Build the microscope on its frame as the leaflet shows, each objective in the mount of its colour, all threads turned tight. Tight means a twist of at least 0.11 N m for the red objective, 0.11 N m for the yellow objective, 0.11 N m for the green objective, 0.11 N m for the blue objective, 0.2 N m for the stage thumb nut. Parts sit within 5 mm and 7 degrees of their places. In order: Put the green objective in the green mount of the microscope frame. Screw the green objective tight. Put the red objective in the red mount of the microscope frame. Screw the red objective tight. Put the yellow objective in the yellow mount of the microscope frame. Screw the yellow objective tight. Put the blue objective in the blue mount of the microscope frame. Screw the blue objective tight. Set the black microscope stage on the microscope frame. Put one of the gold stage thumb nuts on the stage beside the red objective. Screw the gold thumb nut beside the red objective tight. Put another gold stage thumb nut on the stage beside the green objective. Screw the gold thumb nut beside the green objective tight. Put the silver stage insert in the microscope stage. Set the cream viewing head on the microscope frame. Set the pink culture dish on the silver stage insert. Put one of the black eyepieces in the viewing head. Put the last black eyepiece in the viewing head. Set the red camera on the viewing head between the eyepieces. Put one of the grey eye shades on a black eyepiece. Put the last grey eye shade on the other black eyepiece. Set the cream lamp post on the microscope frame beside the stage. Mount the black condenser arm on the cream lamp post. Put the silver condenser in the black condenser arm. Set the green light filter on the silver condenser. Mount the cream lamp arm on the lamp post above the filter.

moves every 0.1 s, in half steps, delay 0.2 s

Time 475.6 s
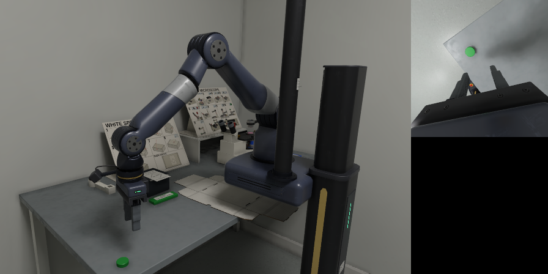C513 R448605419500600500445500583051e498489458

R491530481
R496516493
R499506499
R501500501500500500500
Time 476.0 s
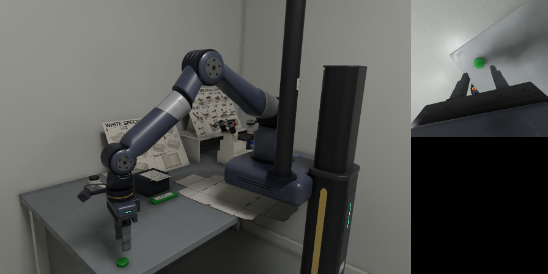C513 R446612414500600500446500584051e496497454

hold
R501498501
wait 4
R499520501
R496540501
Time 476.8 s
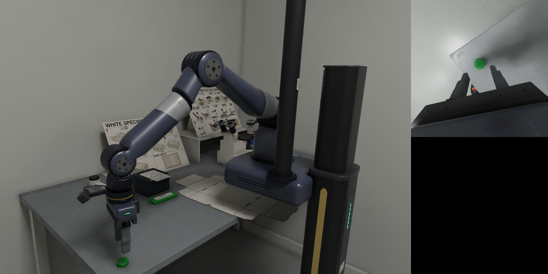C513 R446612414500600500446500584051e496498454

R496548501
R499542501
R500534500
R501528501
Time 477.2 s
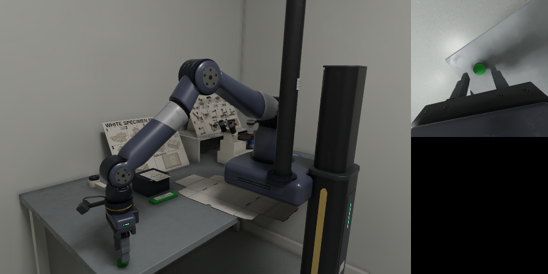C513 R445622414500600500446500584051e493505453

R501514501
hold
hold
R501498501500500500497
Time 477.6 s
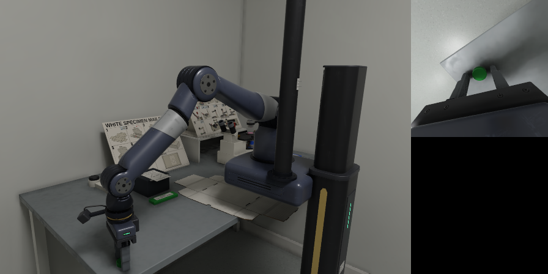C513 R445626414500600500446500584051e492508452

hold
R501498501500500500497
R501498501500500500497
R500498500500500500497
R500498500500500500497
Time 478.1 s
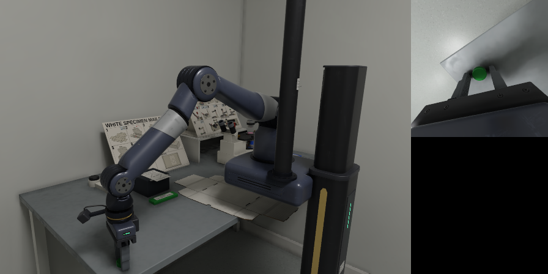C513 R445626414500600500446500584045e492508452

R501498501500500500497
R503500503500500500497
R501500501499500501497
R501498501499500501497
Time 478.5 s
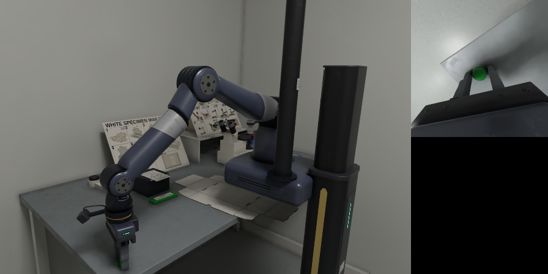C513 R445625414500600501446500584039e492508452

R501496501500500500497
R500498500500500500497
R500500500500500500497
R501498501500500500497
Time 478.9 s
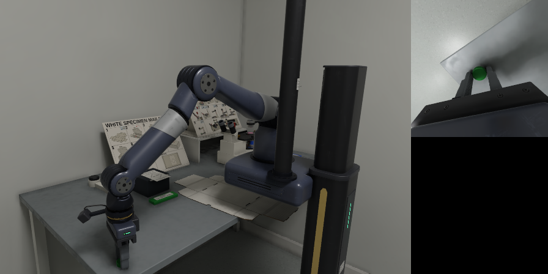C513 R445625414500600500446500584033e493508452

R501498501500500500497
hold
R501500501500500500497
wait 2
R503474506
R508450515
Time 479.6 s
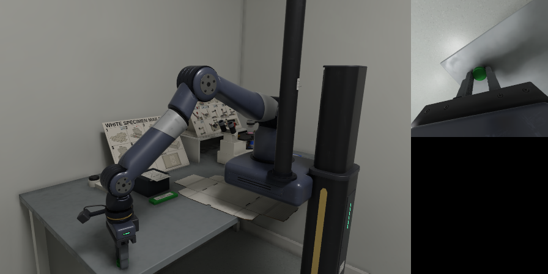C513 R445626414500600500446500584031e492508452

R519436539
R532436565
R541438581
R543446587
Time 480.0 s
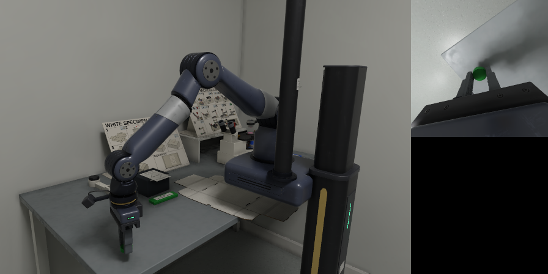C513 R448614421500600500446500584031e496494457

R543452590501500499500
R545454592
R546458590
R547458595501500499500
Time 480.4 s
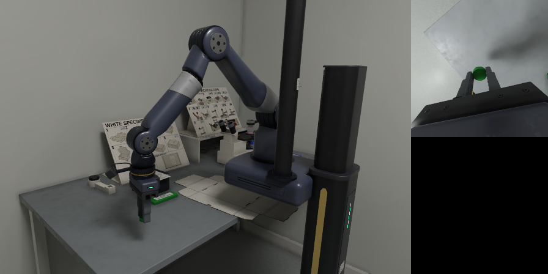C513 R457603440500600500446500584031e501477469

R545462594
R543462593501500499500
R546464593
R546464593501500499500
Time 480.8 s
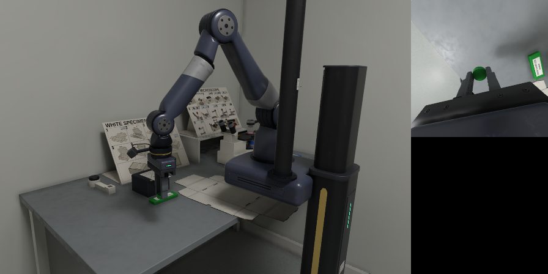C513 R467594461500600501446500584031e509464481

R546466593
R546466596501500499500
R547466597
R546468593501500499500
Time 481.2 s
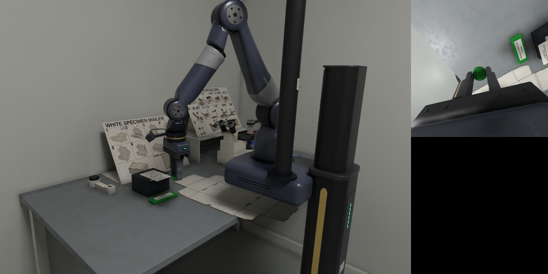C513 R477587481501600501446500584031e518455494

R547468595
R546468596
R547470597501500499500
R547470597
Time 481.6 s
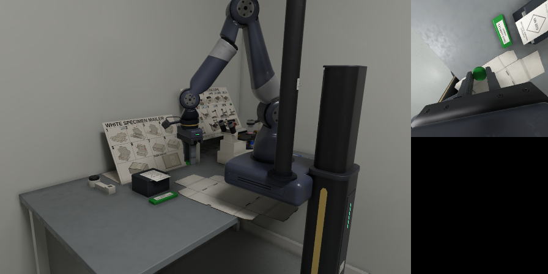C513 R486580502501600501446500584031e530449504

R546470599
R544470597504500499500
R547472597
R546472596
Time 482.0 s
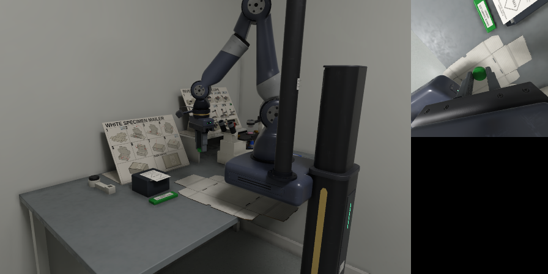C513 R496574523502600501446500584031e543445511

R544472597
R546472599501500499500
R546474599
R547474600
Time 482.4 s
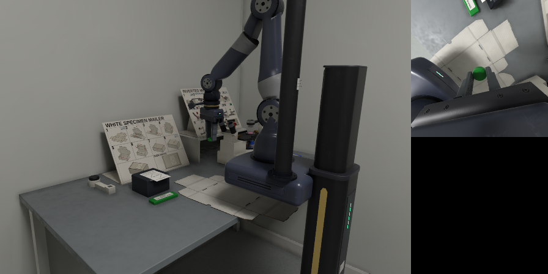C513 R506568543502600502446499584031e551444513

R547474600503500497500
R546474599
R544476600
R546476602
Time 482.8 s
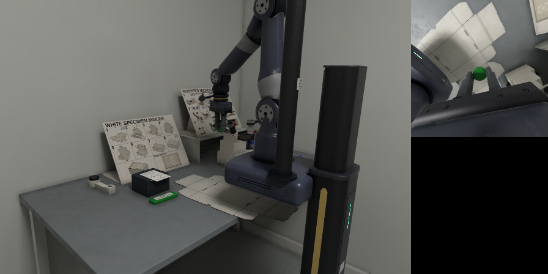C513 R516562564502600502446499584031e553444516

R546478599
R546478599
R547478600503502497500
R547478603
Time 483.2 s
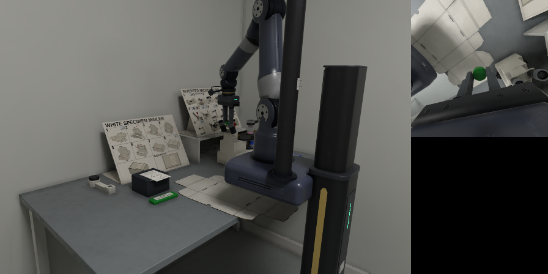C513 R526558585502600503446499584031e553446524

R548480602
R549482599
R546484596
R541486587
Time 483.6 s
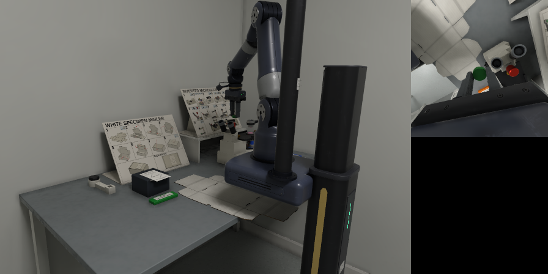C513 R536553607503600503446499584031e553449536

R533488567
R523492547501500499500
R512496522
hold
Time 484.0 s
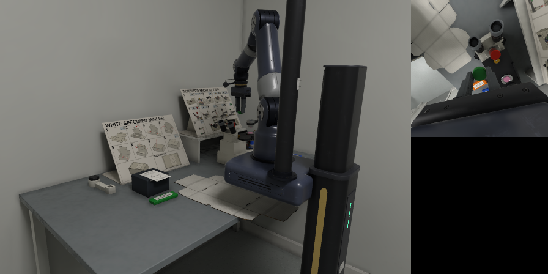C513 R543551622503600503446499584031e554453546

R501498499
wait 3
R499500499
R499500496
hold
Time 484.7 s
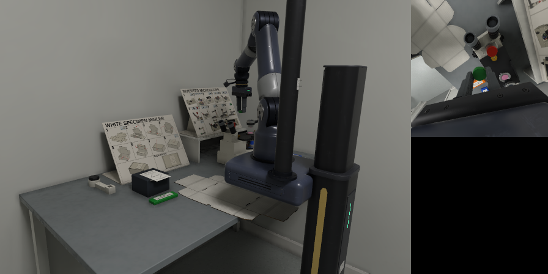C513 R544551623504600504446499584031e555453547

hold
hold
R510496520
R522494542
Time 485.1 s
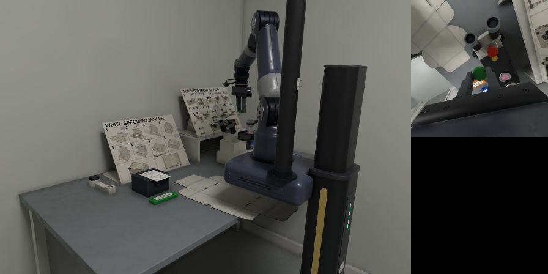C513 R544551623504600504446499584031e555453546

R532494563
R537494574
R541494581501500499500
R541496584
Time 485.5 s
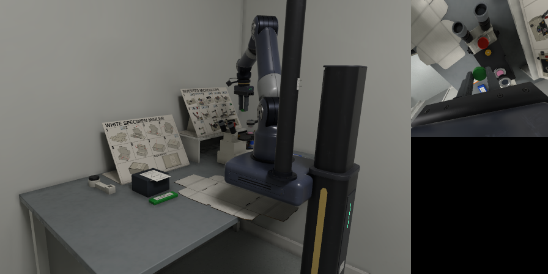C513 R550550636504600504446499584031e556458556

R542502583
R541508579
R535518566501500499500
R526524550
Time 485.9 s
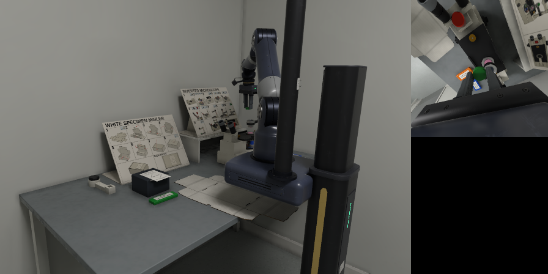C513 R558550654504600504446499584031e559469570

R513522526
R505514509
R503506500
hold
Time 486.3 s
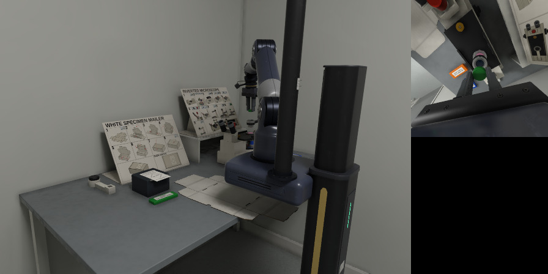C513 R562555661505600504446499584031e561476576

hold
hold
hold
R499498499
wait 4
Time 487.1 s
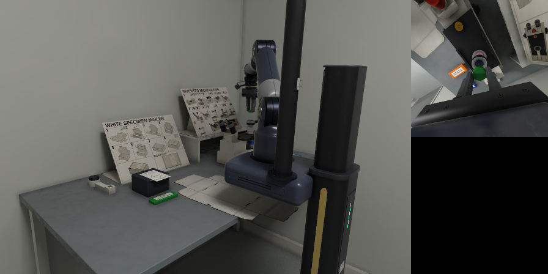C513 R562555661505600505446499584031e561477576

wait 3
R500520497
R501542499
R501548499
R503538500
R501528499
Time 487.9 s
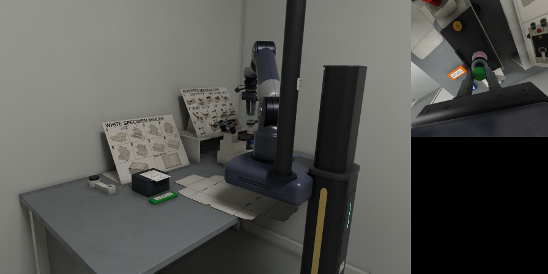C513 R562562661505600504446499584031e561478578

R501518499
R501512499
R501510499
hold
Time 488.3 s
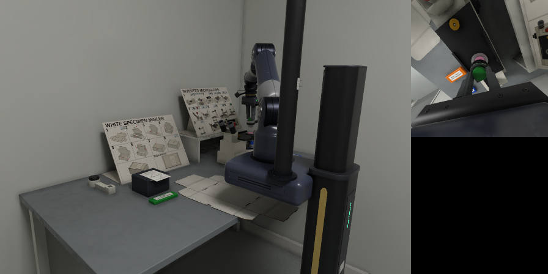C513 R562568662505600504446499584031e561480579

hold
R500500497
hold
R500498497500500500508
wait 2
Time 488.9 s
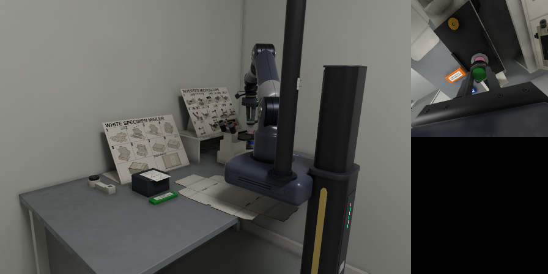C513 R562568662505600505446499584031e561480579

hold
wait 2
R496472496500502500500
R486446488500506500503
R463434468500512500503
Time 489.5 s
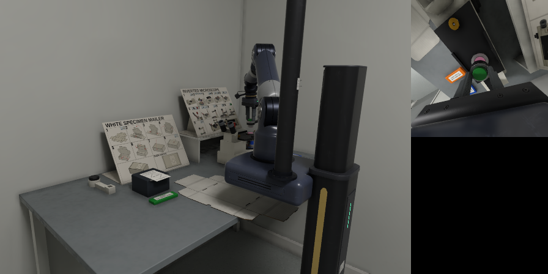C513 R562568661505600504446499584039e561480579

R442440450500516500500
R424454436499516501500
R419472431499516501500
R416486430499516501500
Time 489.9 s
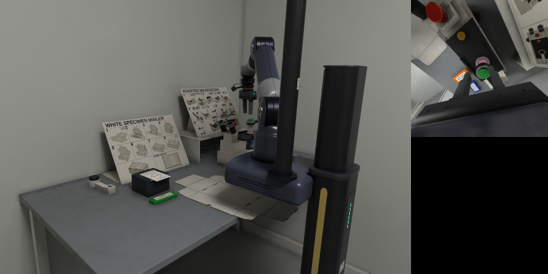C513 R553555654505600504454499589042e556469569

R415492429499518501503
R413498427499518501500
R415502429499516501500
R416506430500516503500
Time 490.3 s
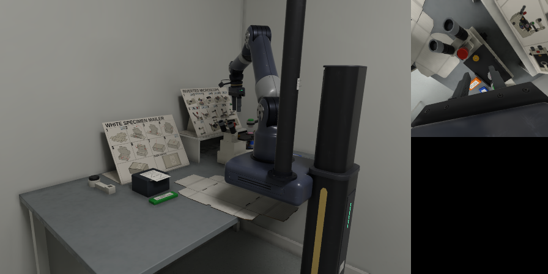C513 R535552638505600503466499594045e549462559

R415510429500518503503
R416512430500516500500
R416514430500516500500
R417514432499516501500
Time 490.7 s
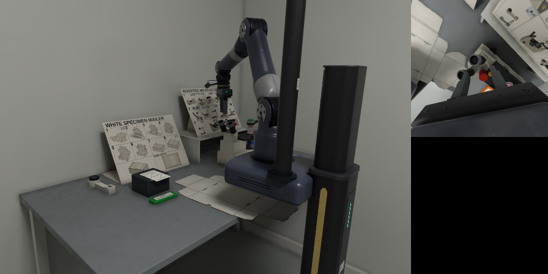C513 R516554623504600502479499598048e542458551

R417516432500518503500
R414518432500518503500
R417520432499516501500
R419522433499516501500
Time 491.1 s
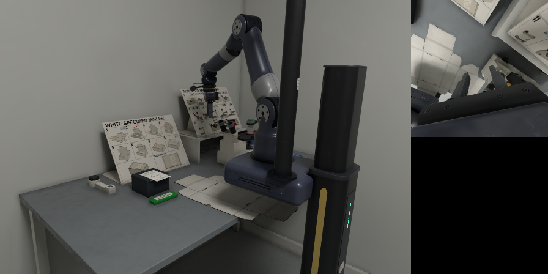C513 R497558608504600502492499600048e535457545

R417524432500518503500
R416524430500518503500
R417524432500516503500
R419526433500516503500
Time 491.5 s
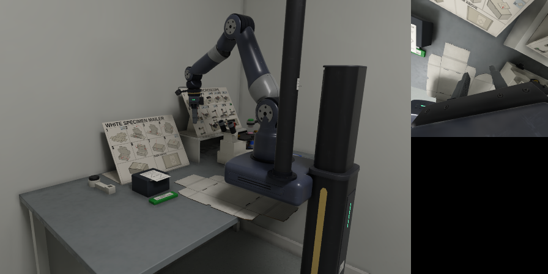C513 R479563593504600501505499600048e526458541

R419528433499518501500
R419528433499518501500
R419530433500516503500
R419532433500516503500
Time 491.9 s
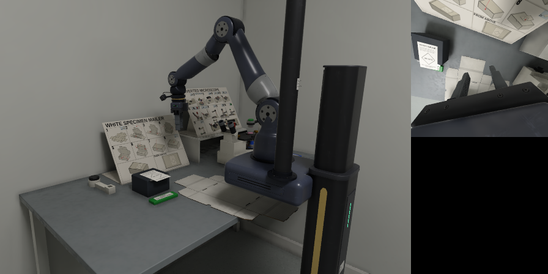C513 R461569579503600500517499598048e515463538

R420532435500516503500
R420532435500518503500
R420534435500518503500
R420536435500516503500
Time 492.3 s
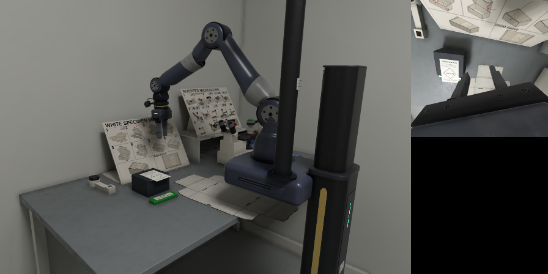C513 R443576564502600500529499596048e503470533

R421538433500516503500
R424538436500516503500
R423542438500518503500
R424546439499518501500
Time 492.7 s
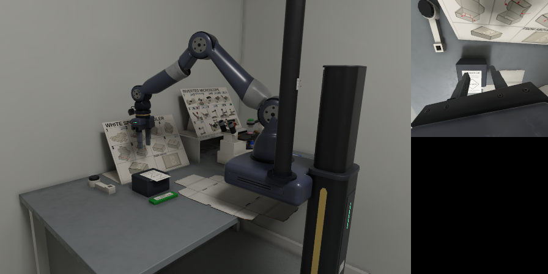C513 R426585549501600500542499591048e491480528

R427548439499516501500
R429552442500516503500
R434556444500516503500
R447558456501514501500
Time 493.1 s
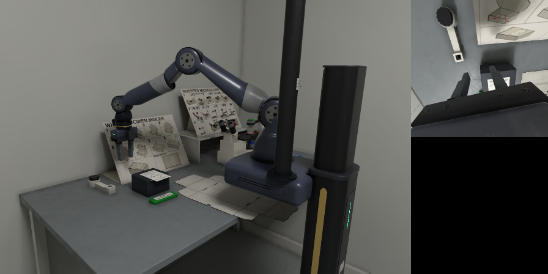C513 R409595536501600500553500585048e480497522

R463556468501510501500
R481538485
R495520494500502503500
hold
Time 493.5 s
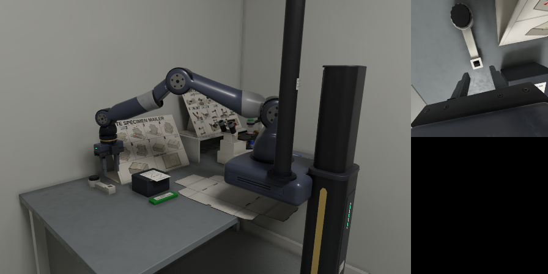C513 R398608527501600500561499580048e474512518

R503500500
hold
hold
hold
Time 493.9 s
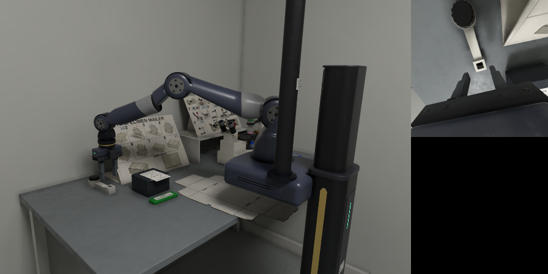C513 R398609527500600500561500579048e473512518

hold
R504496502
hold
hold
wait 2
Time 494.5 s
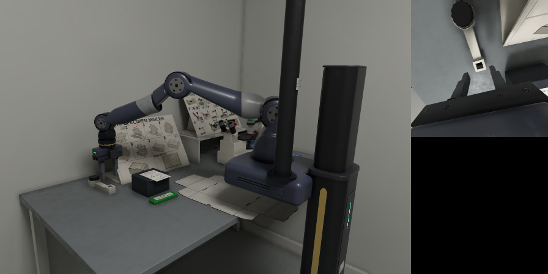C513 R398609527500600500561500579048e474512518

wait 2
R503522500
R503546500
R503554500
R501548499
R503542500
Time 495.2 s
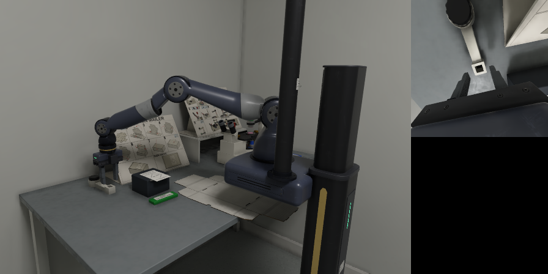C513 R398617527500600500561500579048e472518518

R503530500
R503514500
hold
hold
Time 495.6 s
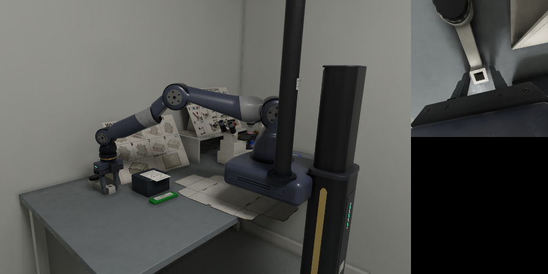C513 R398624527500600500561500579048e472523518

R503498500500500500460
R501498501500500500460
R501498501500500500460
R503498500500500500461
hold
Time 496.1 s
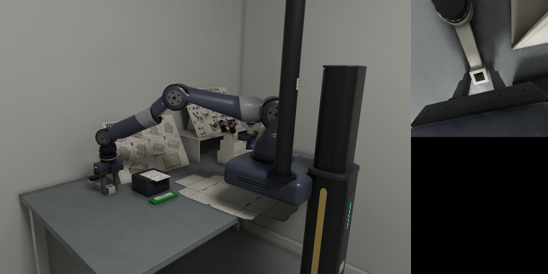C513 R398624527500600500561500579034e472523518

hold
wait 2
R503470500500496500500
R504438502500494500500
R508410506500490500500
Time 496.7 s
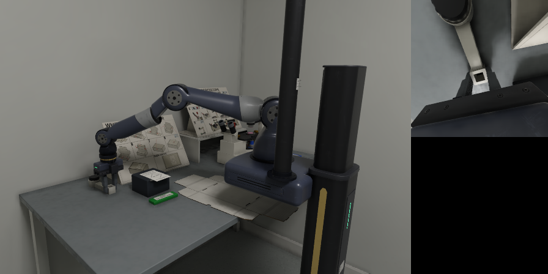C513 R399624527500600500561500579032e472522518

R518398511500484500500
R527392521500482500500
R538396528500484500500
R546404534500484500500
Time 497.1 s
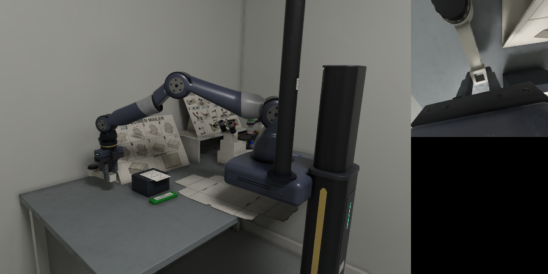C513 R401605529500600500553500585032e476504519

R552410540500482500500
R560416546500482500500
R564422547500484500500
R568428552500484500500
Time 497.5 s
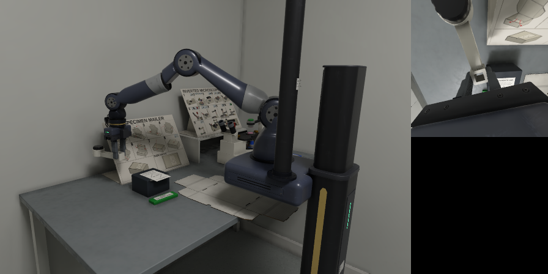C513 R411585537500600499541500591032e486485523

R572432553501482499500
R575438556501482499500
R575442556500484500500
R579446561500484500500
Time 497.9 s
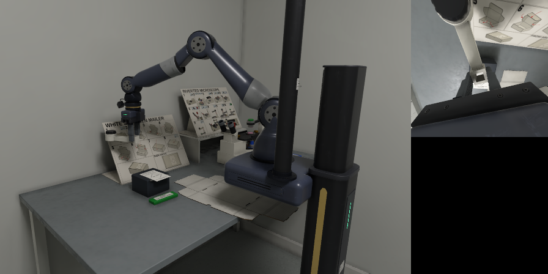C513 R425570548501600500529500596032e499471527

R580450560500482500500
R582454561500482500500
R582458561501484499500
R583460562501484499500
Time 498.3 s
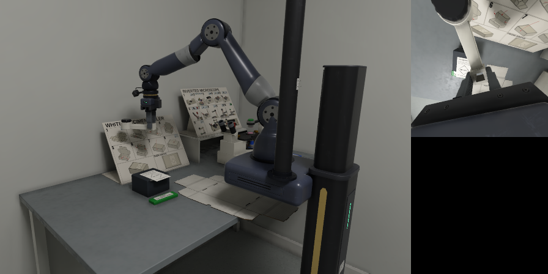C513 R442559561501600499516501599032e512462530

R583462562500484500500
R584466564500484500500
R586468565500482500500
R582472561500484500500
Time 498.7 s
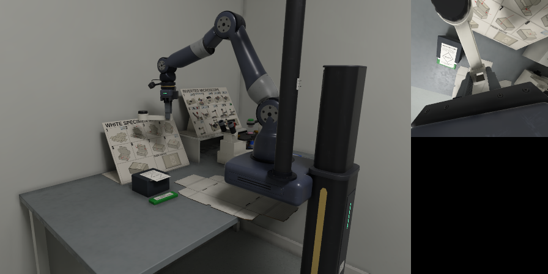C513 R459551575502600499504500600032e524456533

R578476559501486499500
R560484543501490499500
R541488531
R522492515501498501500
